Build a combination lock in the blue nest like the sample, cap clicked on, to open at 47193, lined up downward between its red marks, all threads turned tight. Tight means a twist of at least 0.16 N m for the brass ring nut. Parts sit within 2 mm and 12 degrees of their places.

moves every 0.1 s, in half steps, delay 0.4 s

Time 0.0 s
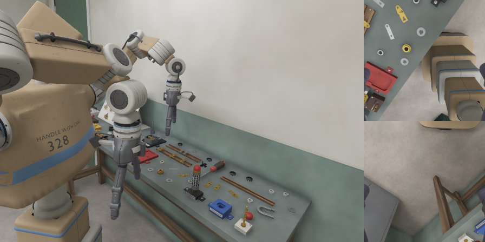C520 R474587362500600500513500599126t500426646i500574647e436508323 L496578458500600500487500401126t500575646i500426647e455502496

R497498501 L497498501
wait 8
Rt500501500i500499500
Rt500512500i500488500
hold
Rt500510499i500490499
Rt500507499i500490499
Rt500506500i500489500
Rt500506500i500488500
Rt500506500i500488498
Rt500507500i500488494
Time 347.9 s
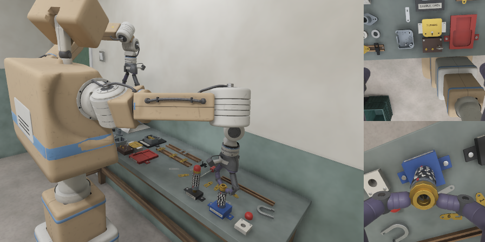C520 R548620417500600500469500595024t500479629i500519630e530532370 L437562537500600500572500431126t500575646i500426647e383492531

R496498501500618500500e501496504
R496498499500620500500
R498496499499612498500
R498498499499570498500
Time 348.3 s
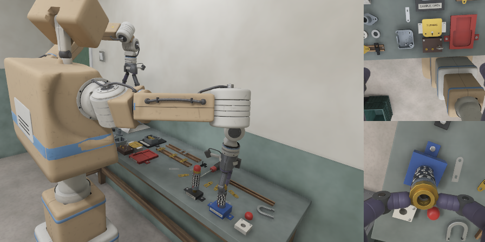C520 R548620416500600500554500584024t500479629i500519630e530532370 L437562537500600500572500431126t500575646i500426647e383492531

R496498501500528500500
Ri500495498
Ri500494498
Rt500504499i500495499
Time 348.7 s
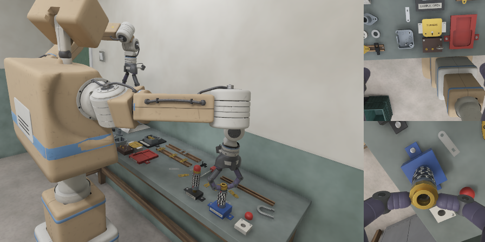C520 R548620416500600500598500520024t500479629i500519630e530533370 L437562537500600500572500431126t500575646i500426647e383492531

Rt500501500i500498500
Rt500499500i500501500
Rt500497500i500503500
Rt500496500i500504500
hold
R498496499
Ri500501500
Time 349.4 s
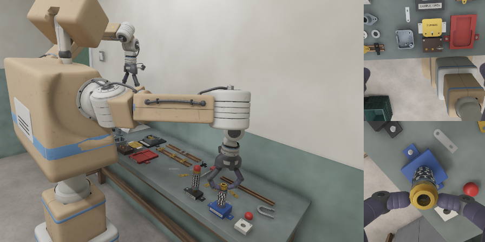C520 R547620416500600500599500514026t500477630i500521630e530533370 L437563537500600500572500431126t500575646i500426647e383492531

Ri500501500
Ri500501500
R496496499500492500500
R496496501500452500500
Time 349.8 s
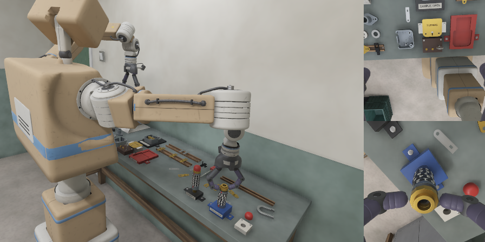C520 R548620416500600500599500514033t500474630i500524630e530533370 L437563537500600500572500431126t500575646i500426647e383492531

R498496501500406500500i500501500
R498498501500382500500e501488510
R496498501500382500500
R496496501502380499500
R496496499502380499500
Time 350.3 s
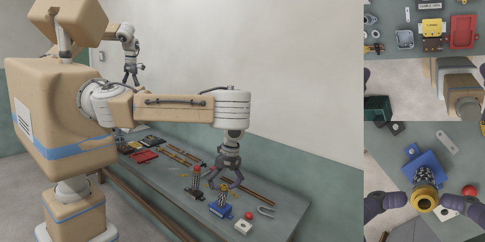C520 R547620416500600500596500528034t500474630i500525630e530533370 L437562537500600500572500431126t500575646i500426647e383492531

R498496499499380498500e500488508
R498496499499380498500
R496496501500380500500
R496498499500378500500
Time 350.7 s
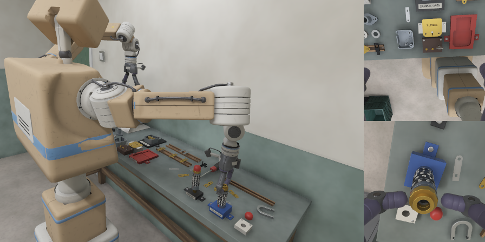C520 R547620417500600500541500591035t500474630i500526630e530531370 L437563537500600500572500431126t500575646i500426647e383492531

R496496501500380500500e500490508
R496496499499378498500
R496496499499378498500
R496496499500378500500
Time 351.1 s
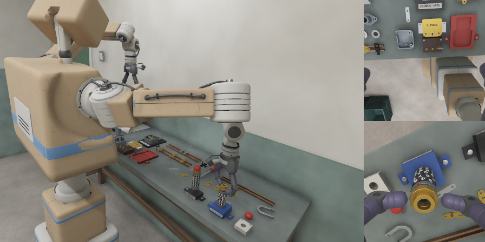C520 R547620417500600500455500589035t500474630i500526630e529530370 L437563537500600500572500431126t500575646i500426647e383492531

R498496499500380500500
R498496499500378500500
R496496499499380498500e502504506
R496496499499380498500
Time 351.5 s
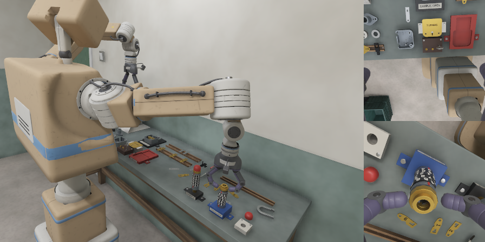C520 R547620416500600500402500522035t500474630i500526630e529528371 L437563537500600500572500431126t500575646i500426647e383492531

R498498499500380500500
R498496501500380500500
R498496501500380500500e502502506
R498496499500378500500
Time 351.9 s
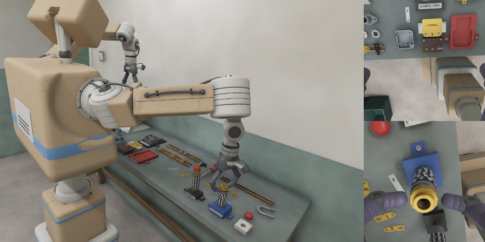C520 R547620416500600500421500438035t500474630i500526630e529528371 L437562537500600500572500431126t500575646i500426647e383492531

R498498499500378500500
R498496499500380500500e501502504
R498496501500380500500
R498496501500388500500
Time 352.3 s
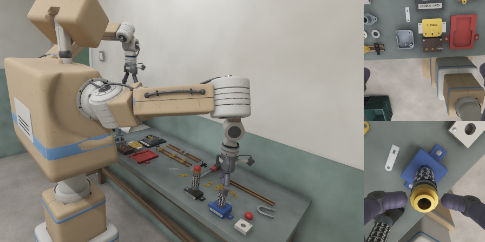C520 R547620416500600500498500400035t500474630i500526630e529528371 L437563537500600500572500431126t500575646i500426647e383492531

R498496501502426499500
R496496499502472499500
hold
hold
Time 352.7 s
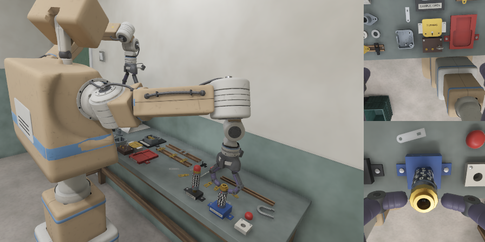C520 R547620416500600500576500435035t500474630i500526630e529528371 L437563537500600500572500431126t500575646i500426647e383492531

hold
R498496501498522501500t500505500i500495500
R498496499498546501500
R496496499500576500500
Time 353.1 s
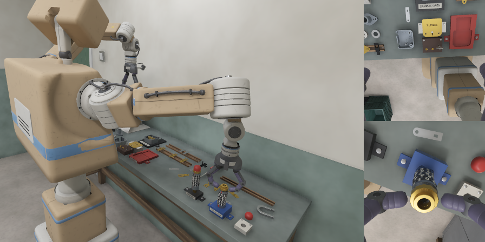C520 R547620416500600501593500463035t500474630i500526630e529527371 L437562537500600500572500431126t500575646i500426647e383492531

R496498499499602498500t500498500i500499500
R496498499499616498500t500500499i500497498
R498496501500618500500t500503498i500494497e502502506
R496496501500618500500i500493497
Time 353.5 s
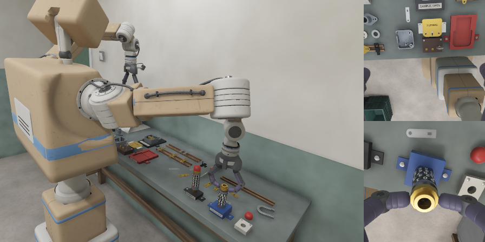C520 R548620416500600500582500443028t500478630i500522630e529528371 L437563537500600500572500431126t500575646i500426647e383492531

R496496501499616498500t500505498i500492497
R496496501499614498500i500493498
R496496501500616500500t500506498i500493498
R498496501500616500500
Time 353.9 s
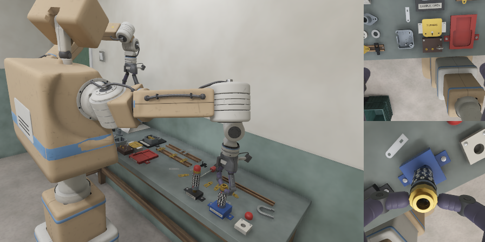C520 R547620416499600500512500401027t500477629i500520629e529530370 L437562537500600500572500431126t500575646i500426647e383492531

R498498501500618500500i500492497
R498498501500620500500e502502506
R498496499500620500500e501494510
R498496499499618498500
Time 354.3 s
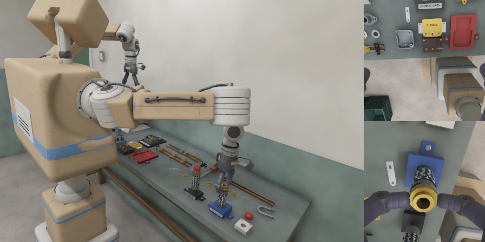C520 R547620416500600500435500424026t500478630i500520630e530532370 L437563537500600500572500431126t500575646i500426647e383492531

R496498501499616498500e502500506
R496498501500614500500
R498496501500616500500e502496506
R498496499500616500500
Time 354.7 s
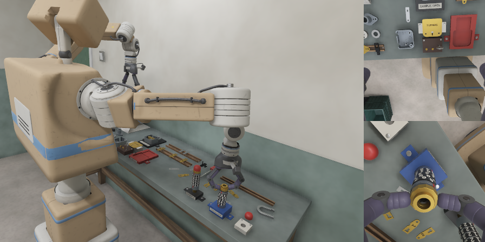C520 R547620417500600500400500502025t500478630i500520630e530532370 L437562537500600500572500431126t500575646i500426647e383492531

R498496499500616500500e501496502
R498498499500618500500
R498496499500618500500e501502504
R498496499500618500500e501494502
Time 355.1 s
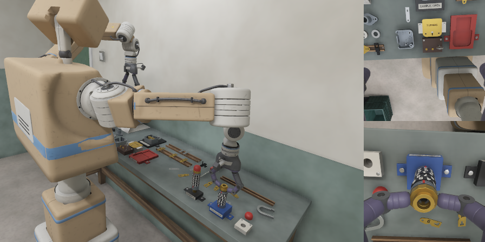C520 R548620417500600500435500576025t500478630i500520630e530532370 L437562537500600500572500431126t500575646i500426647e383492531

R498498499499618498500
R496498499499618498500
R496496499500616500500
R496496499500618500500
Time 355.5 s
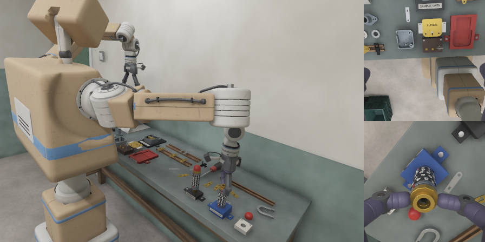C520 R548620416499600500515500599025t500478630i500520630e530532370 L437562537500600500572500431126t500575646i500426647e383492531

R496498499500610500500e501502504
R496496499500570500500
R496496501499526498500
hold
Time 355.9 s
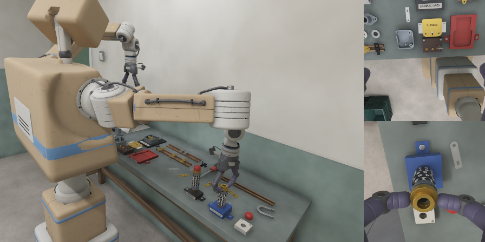C520 R548621416500600500584500554025t500478630i500520630e530533370 L437562537500600500572500431126t500575646i500426647e383492531

hold
Rt500504499i500494498
Rt500501499i500498499
Rt500499500i500501500
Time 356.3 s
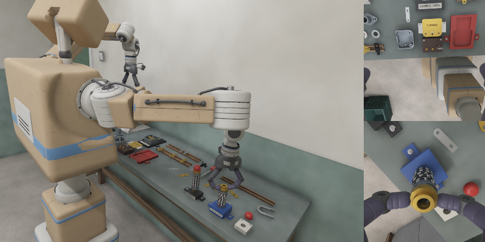C520 R548621416500600499599500514025t500478630i500520630e530533370 L437562537500600500572500431126t500575646i500426647e383492531

Rt500497500i500503500
Rt500496500i500503500
Rt500497500
Rt500499500i500502500
R498496499
R498496499500492500500
R498496499500452500500i500501500
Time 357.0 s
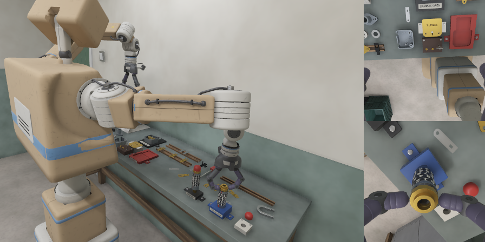C520 R548621416500600499599500514032t500475630i500523630e530533370 L437563537500600500572500431126t500575646i500426647e383492531

R496496501500406500500
R496498501500384500500
R496498501500380500500e501490510
R498496501500378500500
R496494501500380500500
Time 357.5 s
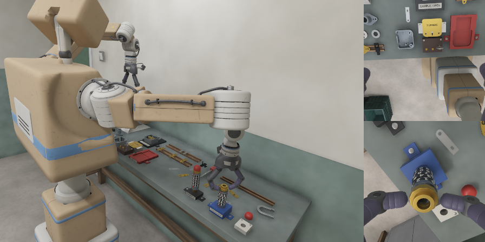C520 R548621416500600500596500528034t500474630i500525630e530533370 L437563537500600500572500431126t500575646i500426647e383492531

R496496499500382500500
R496496499500380500500e500490508
R498496499500380500500
R498496501500380500500
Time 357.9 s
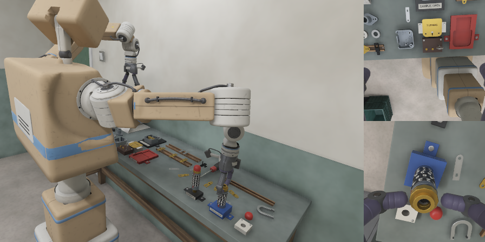C520 R548621417500600500540500592034t500474630i500525630e530532370 L437562537500600500572500431126t500575646i500426647e383492531

R496498499500378500500
R496498499500380500500e500490508
R496496499500378500500
R496494501499380498500
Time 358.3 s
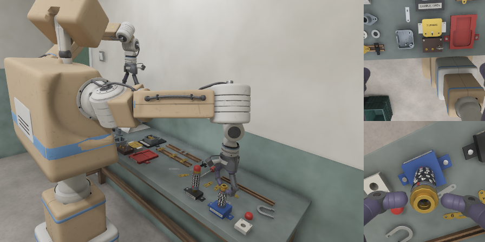C520 R548621416500600500455500589034t500474630i500525630e529530370 L437562537500600500572500431126t500575646i500426647e383492531

R496496499499380498500
R498496499500378500500
R498498499500378500500
R498498499500380500500
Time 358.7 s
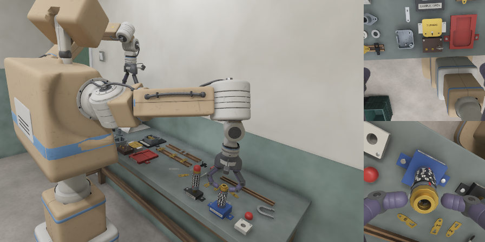C520 R547621416500600500402499521034t500474630i500525630e529529371 L437563537500600500572500431126t500575646i500426647e383492531

R496496499500380500500e502504506
R498496499500380500500
R498496499500378500500
R498496499500380500500e502502506
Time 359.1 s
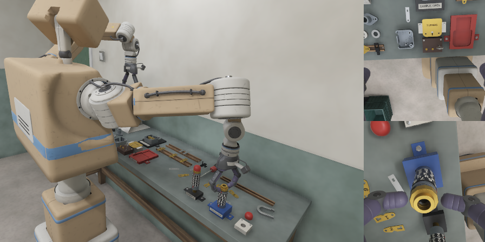C520 R547621416500600500422500438034t500474630i500525630e529528371 L437562537500600500572500431126t500575646i500426647e383492531

R498496499500378500500
R498498499500380500500
R498496501502382499500
R496496501500388500500
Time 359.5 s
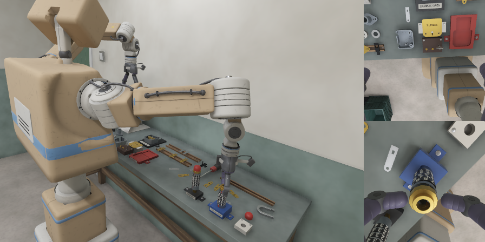C520 R547621416500600500498500400034t500474630i500525630e529528371 L437562537500600500572500431126t500575646i500426647e383492531

R496496501500428500500
hold
R498496499500496500500
hold
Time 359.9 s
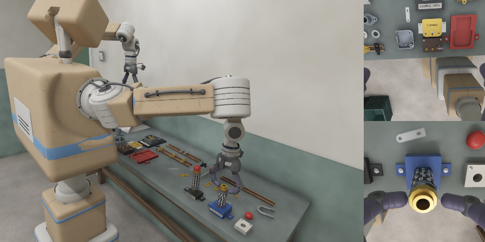C520 R548621416500600500576500435034t500474630i500525630e529527371 L437563537500600500572500431126t500575646i500426647e383492531

hold
hold
R496496501502486499500t500505500i500495500
R496496501502480499500
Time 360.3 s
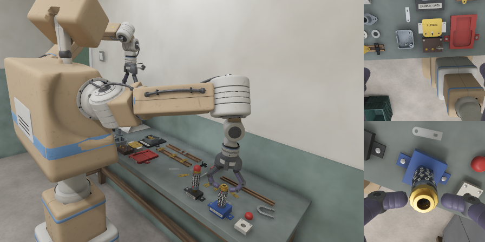C520 R548621416500600500593500463034t500474630i500525630e529527372 L437563537500600500572500431126t500575646i500426647e383492531

R498498501500524500500
R498498499500580500500t500499500i500499500
R496498499500608500500t500500499i500497498e501504504
R496496499500612500500t500503498i500494497
R496496501500616500500t500504498i500493497
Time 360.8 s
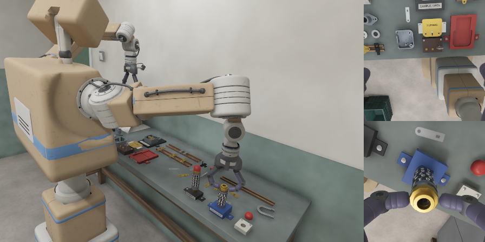C520 R547620416500600500595500470028t500477630i500522630e529527371 L437563537500600500572500431126t500575646i500426647e383492531

R496496501500618500500t500506498i500493498
R496496501500614500500
R496496501500614500500i500493498
R496496501500618500500e502504508
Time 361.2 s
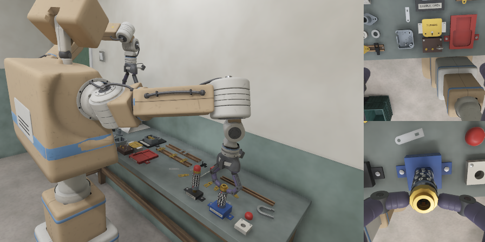C520 R547621416500600500556500417027t500477629i500521630e529528371 L437563537500600500572500431126t500575646i500426647e383492531

R496498501498616501500i500492497
R498496501500616500500
R498496501500616500500
R496498499500614500500
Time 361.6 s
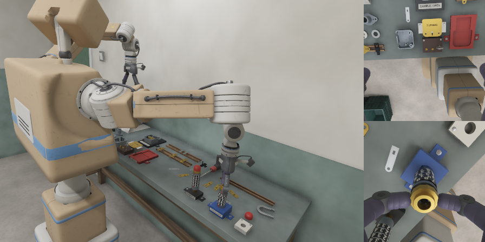C520 R547621416500600501474501403025t500478629i500521630e529531370 L437562537500600500572500431126t500575646i500426647e383492531

R496498501500616500500e502504506
R498496501500616500500
R498496501500616500500e501496512
R498498501500616500500
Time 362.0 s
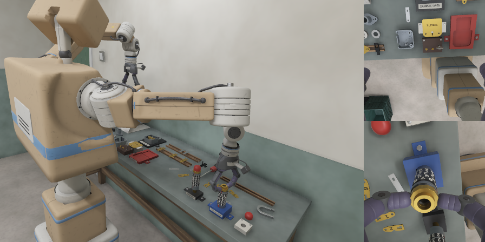C520 R547621417500600500411500455025t500479629i500520630e530532370 L437563537500600500572500431126t500575646i500426647e383492531

R498496501500614500500
R498496499500614500500e501502504
R498498499500616500500e501494510
R496498501500612500500
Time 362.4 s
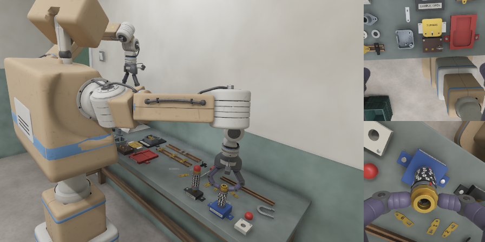C520 R547621417500600500407500537025t500479629i500520630e530532370 L437562537500600500572500431126t500575646i500426647e383492531

R498496501500614500500e502500506
R498496499500616500500
R498498499500614500500e501498504
R498498499500614500500
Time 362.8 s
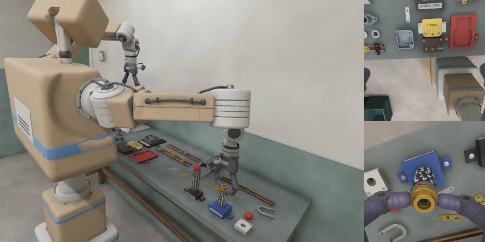C520 R548621417500600500466500594025t500479629i500520630e530532370 L437563537500600500572500431126t500575646i500426647e383492531

R496496499500616500500e501496502
R496496499500614500500
R498496499500608500500
R498498499500570500500
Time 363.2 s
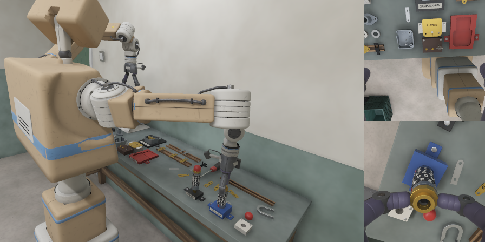C520 R548621416500600500547500588025t500478629i500520630e530533370 L437562537500600500572500431126t500575646i500426647e383492531

hold
R496496501499504498500
hold
hold
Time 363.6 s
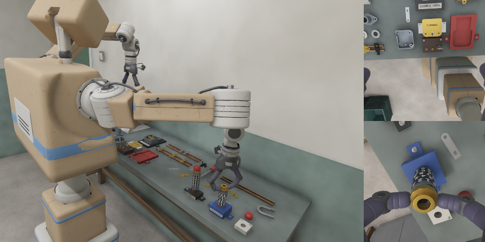C520 R548621416500600500597500525025t500478629i500520630e530533370 L437563537500600500572500431126t500575646i500426647e383492531

Rt500504499i500494498
Rt500501500i500498500
Rt500499500i500501500
R498498499t500497500i500503500
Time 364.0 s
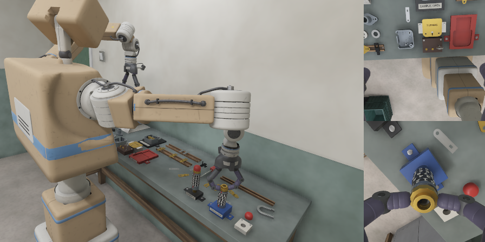C520 R548621416500600500599500515025t500478630i500520630e530533370 L437562537500600500572500431126t500575646i500426647e383492531

Rt500496500i500503500
hold
Rt500499500i500502500
hold
R496496501500492500500
R496496501500452500500i500501500
R496496501500406500500e500488508
R496496501500384500500
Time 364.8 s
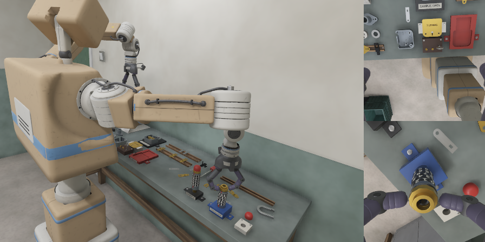C520 R548621416500600500599500515033t500474630i500524630e530533370 L437563537500600500572500431126t500575646i500426647e383492531

R498496501500380500500
R498496499500380500500
R498496499500380500500
R496496499500378500500e500488508
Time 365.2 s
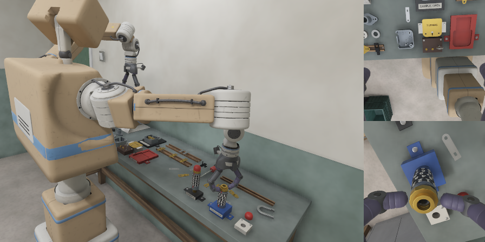C520 R548621416500600500588500547034t500474630i500525630e530533370 L437563537500600500572500431126t500575646i500426647e383492531

R496496501500378500500
R496496501500378500500
R496498501500378500500
R496496499499378498500e500490508
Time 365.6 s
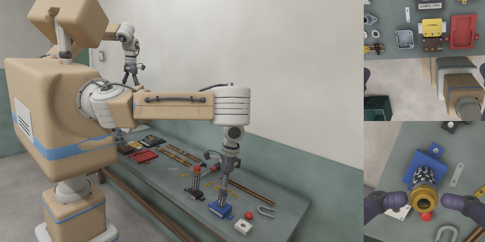C520 R548621416500600500520500598034t500474630i500525631e530531370 L437562537500600500572500431126t500575646i500426647e383492531

R496496499499380498500
R496496499500378500500
R496496499500380500500
R498496499500380500500
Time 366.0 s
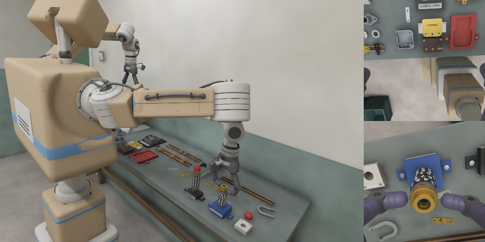C520 R547621417500600500436500577034t500474630i500525631e529530371 L437563537500600500572500431126t500575646i500426647e383492531

R498498499500380500500e502502506
R498496499500378500500
R498496499499378498500
R496496499499378498500
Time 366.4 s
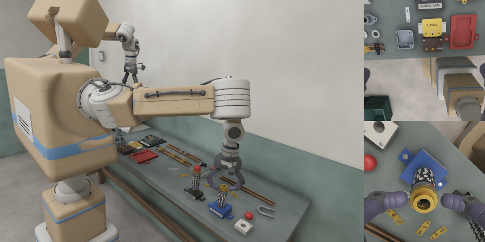C520 R547621417500600500400500499034t500474630i500525631e529528371 L437563537500600500572500431126t500575646i500426647e383492531

R496496499500380500500e502510499
R498496499500382500500
R498498499500380500500
R498498501500378500500
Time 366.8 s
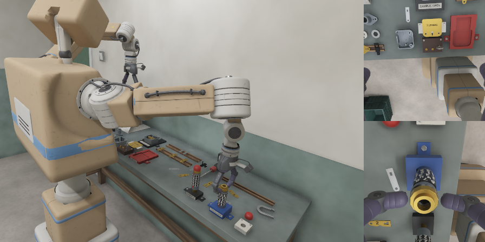C520 R547621416500600500437500422034t500474630i500525631e529528371 L437563537500600500572500431126t500575646i500426647e383492531

R498496501500380500500
R498496501500382500500
R498496499500388500500
R498496499500428500500
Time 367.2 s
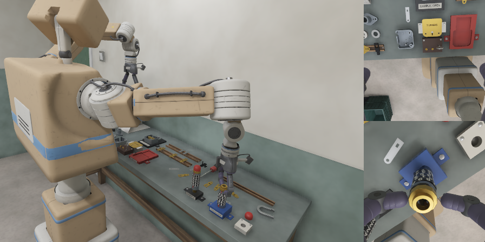C520 R547621416500600500521500402034t500474630i500525631e529528371 L437562537500600500572500431126t500575646i500426647e383492531

R496496501500474500500
hold
hold
hold
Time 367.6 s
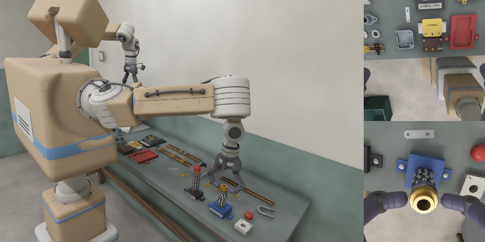C520 R548621416500600500588500452034t500474630i500525631e529527371 L437563537500600500572500431126t500575646i500426647e383492531

R498496499502494499500t500505500i500495500
R498496499502496499500
R498496499500538500500i500495500
R496496499500588500500t500499499i500499499
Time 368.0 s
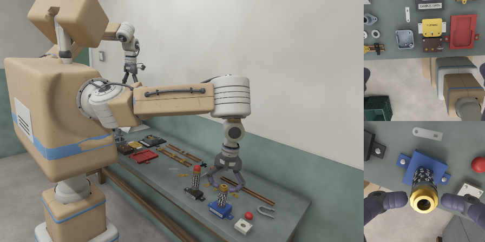C520 R548621416500600500593500463034t500474630i500525631e529527372 L437563537500600500572500431126t500575646i500426647e383492531

R496498499500614500500t500501499i500496498
R496498499500618500500t500503498i500493497
R496496501500618500500t500504498
R496496499500616500500t500506498i500493497
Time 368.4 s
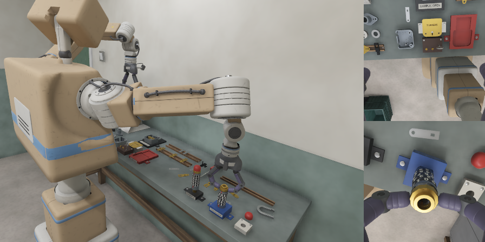C520 R548621416500600500585500448027t500478630i500522631e529527371 L437562537500600500572500431126t500575646i500426647e383492531

R496496501500616500500e502502506
R496496501500616500500
R496496501500620500500i500493497
R498498501500620500500
